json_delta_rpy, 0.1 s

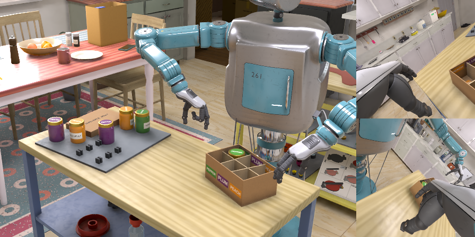R 395 -182 138, -1 1 -100, 8 100 1, 50, tips 15 3 124, 15 91 126, 6 44 74. L 647 244 172, -3 -27 -96, -87 47 -11, 84, tips 15 3 124, 21 -96 125, 4 -96 125. Base. Camera 1831 510 854, -81 -43 -40, -47 88 1

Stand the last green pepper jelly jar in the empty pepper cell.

{"right": {"position": {"x": -6.4, "y": -22.2, "z": -0.5}, "rotation": {"roll": 0.1, "pitch": -0.1, "yaw": -1.9}}}
